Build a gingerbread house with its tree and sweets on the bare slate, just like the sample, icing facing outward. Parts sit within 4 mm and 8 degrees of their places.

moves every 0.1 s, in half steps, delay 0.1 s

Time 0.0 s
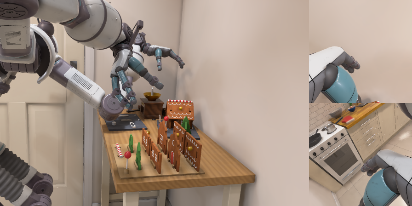C513 R498545463570565469444523421119t521486652i530630654m506630655e424481410 L528541655543568441412517456119t521513652i530370654m506370654e454593607

hold
R500496500 L500496500e496502508
R500484500e495474504 L500484500e490500523
R498470501e493452508 L498468501e486492531
R498458501e492440509 L498454501e484480535
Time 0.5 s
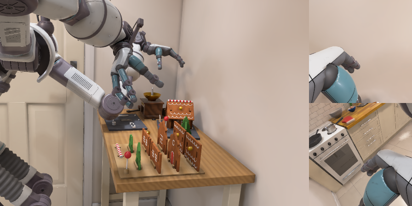C513 R498541463570565469444523421119t521486652i530630654m506630655e423476411 L529537655543568441412517456119t521513652i530370654m506370654e453592611

R497448500e489436509 L498446501500500497500e484472535
R499446498502500499500e488436507 L500444500e486468531
R500450500e491438507 L499448498e487464526
R500456500500500500500e495442507 L499454498e488464520
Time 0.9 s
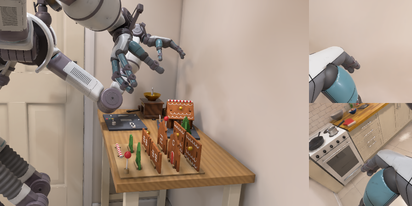C513 R498530463570564470444524421119t521486652i530630654m506630655e421462412 L528525655544568441412519456119t521513652i530370654m506370654e450585618

R500458500e495444507 L500458500e488464517
R500458500e495446507 L500460500e487466516
R500460500e497448505 L498460501e486466514
R500458500e495446507 L498458501e485464517
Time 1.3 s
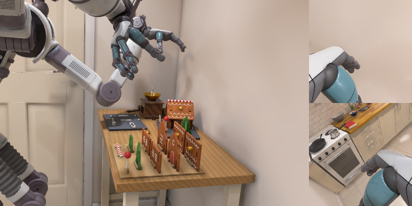C513 R498519463570564469444524421119t521486652i530630654m506630655e420450414 L528515655544568441412519456119t521513652i530370654m506370654e447578621

R500460500e495444507 L500460500e482464516
R500462500e496442508 L500462500e480464516
R500462500e497440510 L500464500e476466519
R500464500e499438511 L500468500e473468521
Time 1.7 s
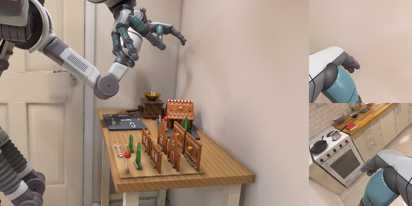C513 R498511463570564469444524421119t521486652i530630654m506630655e419438415 L528506655544568441412519456119t521513652i530370654m506370654e443570625

R501474502e506440513 L501480502e465474520
R501490502e508452514 L502496503498500501500e465488520
R501502502500500503500 L503508500e477502516
L503512500500500503500e492508509
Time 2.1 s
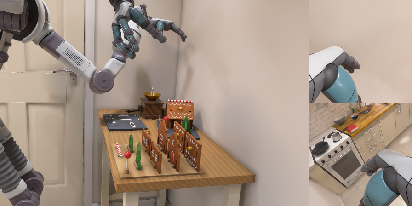C513 R498509463569565469443523421119t521486652i530630654m506630655e420428418 L528506656543568440412517456119t521513652i530370654m506370654e436567629

hold
hold
R499498498
hold
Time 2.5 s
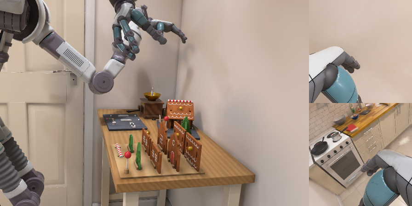C513 R498509463569565469443523421119t521486652i530630654m506630655e420428418 L529506655543568441412517456119t521513652i530370654m506370654e436567630

B499498500
B498494500
B498491500
B497488500
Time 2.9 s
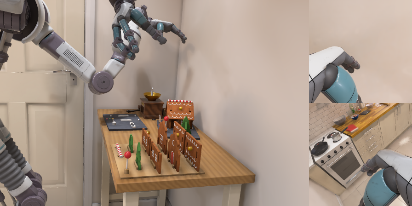C513 R498509460569565469443523421119t521486652i530630654m506630655e420428416 L529506653543568440412517456119t521513652i530370654m506370654e436567628

B496485500
L499498498 B495482500
B495480500
B494477500
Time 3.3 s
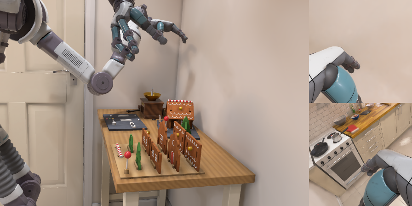C513 R498509453569565469443523421119t521486652i530630654m506630655e420428408 L529506646543568440412517456119t521513652i530370654m506370654e437567620

B493475500
B492473500
B492470500
B492468500
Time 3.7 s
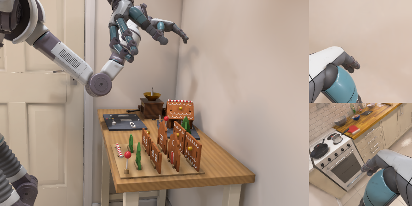C513 R498509439570565469443523421119t521486652i530630654m506630655e420428396 L529506632543568440412517456119t521513652i530370654m506370654e437567608

B491467500
B490465500
B490463500
B490462499
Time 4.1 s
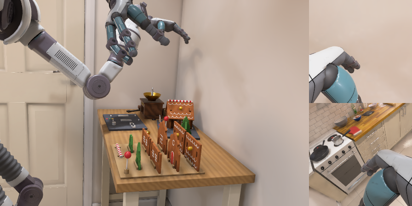C513 R499509423569565469443523421119t521486652i530630654m506630655e421428380 L529506615543568440412517456119t521513652i530370654m506370654e437567592

B490462499
B489461500
B489461500
B489461500
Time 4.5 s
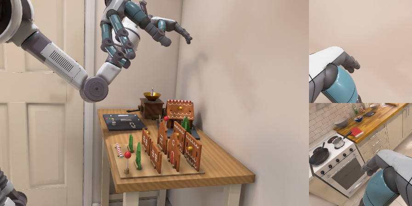C513 R499509405569565469443523421119t521486652i530630654m506630655e420428363 L529506597543568440412517456119t521513652i530370654m506370654e437567574

B490461500
B490460500
B490461500
B490462500
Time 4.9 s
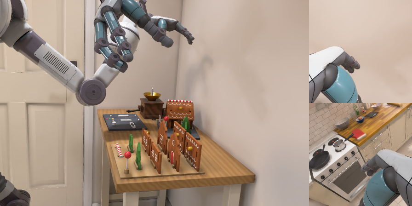C513 R499509389569565469443523421119t521486652i530630654m506630655e421428345 L529506582543568441412517456119t521513652i530370654m506370654e437567557

B490463500
B490464500
B490466500
B491468500
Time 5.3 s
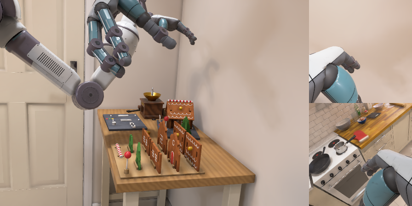C513 R499509373569565469443523421119t521486652i530630654m506630655e421428329 L529505566543568441412517456119t521513652i530370654m506370654e437567540

B492470500
B493472500
B493474500
B493476500
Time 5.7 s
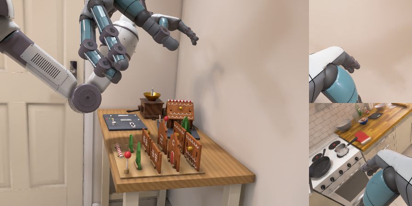C513 R499509360569565469443523421119t521486652i530630654m506630655e421428316 L530506553543568441412517456119t521513652i530370654m506370654e438567528

B494479500
B495481499
B496484499
B497487500
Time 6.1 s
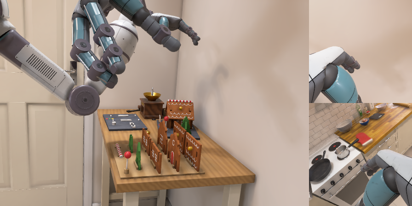C513 R499509351569565469443523421119t521486652i530630654m506630655e421428307 L530505543543568441412517456119t521513652i530370654m506370654e438567519

B497490501
B498493500
hold
hold
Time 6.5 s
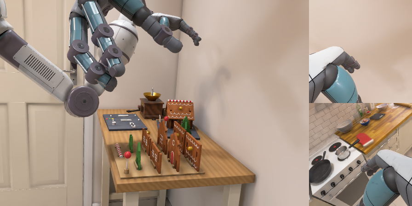C513 R499509348569565469443523421119t521486652i530630654m506630655e421428304 L530505540543568441412517456119t521513652i530370654m506370654e438567515

hold
hold
hold
hold
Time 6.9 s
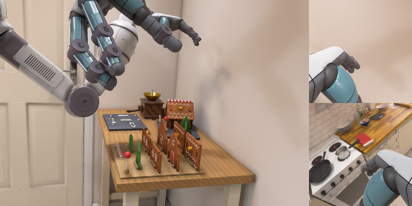C513 R499509348569565469443523421119t521486652i530630654m506630655e421428304 L530506541543568440412517456119t521513652i530370654m506370654e438567516

R502504503501504502500e510484515 Lt500499500i500501500m500501500
R504506512504510505500e522468534 Lt500496501i500504501m500505500
R510512525506516511500e538454554 Lt500492501i500508501m500508500
R513518536507524515500e558462564 Lt500490501i500510501m500510500
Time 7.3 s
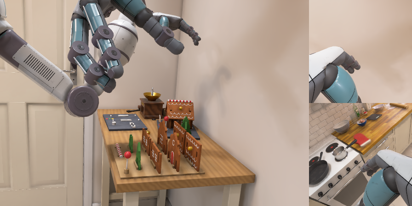C513 R500511351563569465435522427119t521486652i530630654m506630655e425422311 L530505540543568441412517456110t522507653i530377655m506376654e438567515

R517524545509534518500e574478569 Lt500489500i500510500m500511500
R522528551513540523500 Lt500490500i500510500m500511500
R525532554516544523500 Lt500490500i500510500m500511500
R525532557519544524500 Lt500489500i500510500m500511500
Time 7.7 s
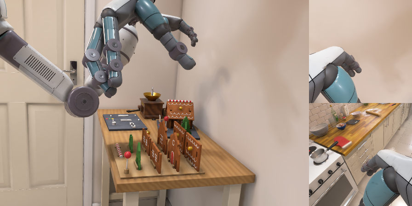C513 R503518362538581455413515453119t521486652i530630654m506630655e443419326 L530505541543568441412517456084t522495653i530390655m506390654e438567516

R522534557520544522500 Lt500489500i500511500m500511500
R523534555520546520500e564540529 Lt500489500i500510500m500511500
R524534553524546517500e556552512 Lt500490500i500511500m500511500
R523536548525544516500e543548507 Lt500490500i500511500m500511500
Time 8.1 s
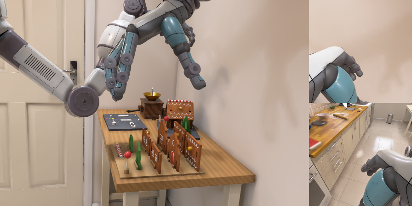C513 R506524374514590458402508483119t521486652i530630654m506630655e457426335 L530505541543568441412517456061t522483653i530402655m506402655e438567516

R522536547527544515500 Lt500491500i500511500m500511500
R520536548528546513500 Lt500491500i500511500m500511500
R520534551530546509500 Lt500491500i500511500m500511500
R518534549529546505500 Lt500490500i500507500m500505500
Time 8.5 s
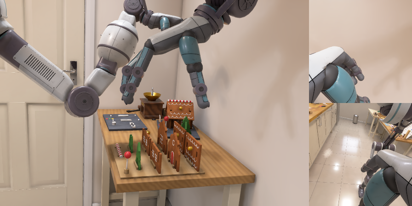C513 R510533386493597475402498518119t521486652i530630654m506630655e464435336 L530505541543568441412517456036t522472653i530416655m506416655e438567516

R519534546528546503500 Lt500490500i500506500m500505500
R516536546530546502500 Lt500498499i500505499
R516538546533546500500 Lt501490497i500511497m500507498
R516536546533546497500 Lt500499500i500501500m500502500
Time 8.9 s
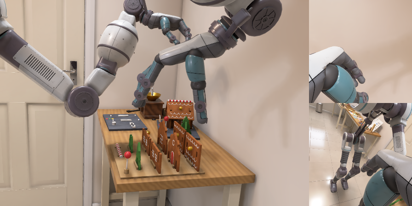C513 R514542399487599502416487552119t521486652i530630654m506630655e465444331 L530506541543568440412517456016t522461652i530427653m506423654e438567516

R513536546531546494500 Lt500498500i500501500m500501500
R512536547529546492500 Lt500492498i500503499m500502499
R510536548530546489500 Lt499501500i500497500m500499500
R508536549530546486500 Lt499502501i500496501
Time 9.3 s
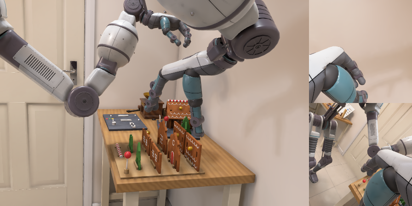C513 R517549411497597525436479574119t521486652i530630654m506630655e461453321 L530505541543568440412517456014t522459652i530425654m506423654e438567516

R508534549528546483500
R509534547526544485500
R507528541523538487500
R505522532519530488500
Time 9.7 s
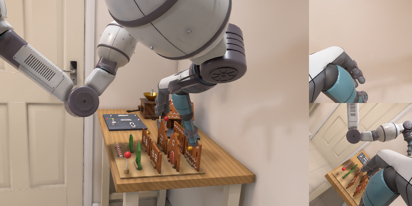C513 R520556421515591538459471586119t521486652i530630654m506630655e455462311 L530505541543568440412517456020t521462653i530422655m506422654e438567516

R503516520513522490500
R501510512509514493500
hold
hold
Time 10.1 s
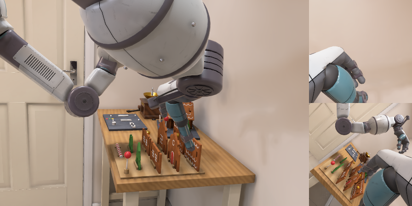C513 R521558423522589541465468588119t521486652i530630654m506630655e453467307 L530505541543568440412517456020t521462653i530422655m506422654e438567516

hold
hold
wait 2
L500498500
L500494497502500499500e498500507
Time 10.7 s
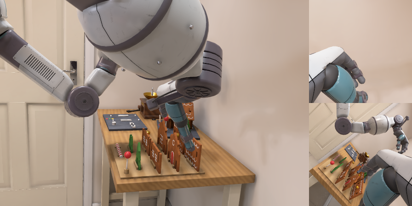C513 R521558423522588541465468588119t521486652i530630654m506630655e452467307 L530505541543568440412517456020t521462653i530422655m506422654e438567516

L501488494504498499500e495500517
L503482490506498498500e493500526
L503478488508498497500e492500535
L504476482509496495500e489500541
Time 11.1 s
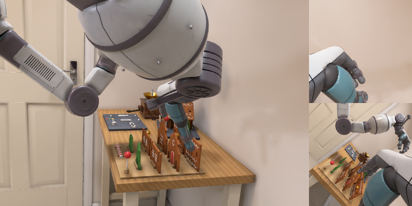C513 R520558423522588541465468588119t521486652i530630654m506630655e452467307 L530502539544570444412520456020t521462653i530422655m506422654e437567521

L504474476509496495500e487500548
L504474469509498495500e485498555
L504478463512500496500e481496560
L504486456512500496500e478496566
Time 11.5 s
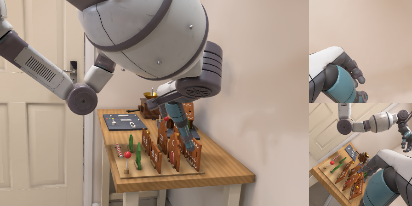C513 R520558423522588541465468588119t521486652i530630654m506630655e452467307 L532496531548574452414527457020t521462653i530422655m506422654e433566533

L503494449512500496500e475496568
L501508443512502499500e470494572
L499518440512504499500e466490573
L495534438510504500500e461490574
